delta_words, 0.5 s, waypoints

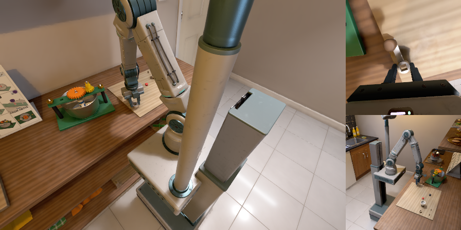R -187 635 661, 0 100 0, 85 0 53, 35. Base. Camera 678, 4 74 68, 100 -6 0

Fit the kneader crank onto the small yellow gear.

R left 48 up 54 near 3 ccw 34 close 35 B500500500
